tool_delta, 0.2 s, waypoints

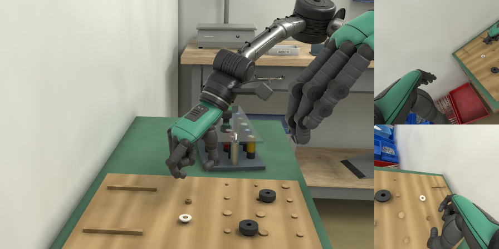R 16 348 752, 1 100 1, -80 1 -59, 25, tips 16 19 106, 16 75 107, 6 43 74, -10 40 66, -22 40 59. L 168 133 406, 0 100 -1, 100 0 -2, 96, tips 15 12 123, 21 -106 124, 4 -106 125, -13 -107 122, -28 -104 102. Base. Camera 1227, 0 31 95, 100 -1 0

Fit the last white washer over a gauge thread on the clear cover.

R532535517499499504499t499501500i499500500m500500500r500500500l500500500 L500500500500500500500 B500500500
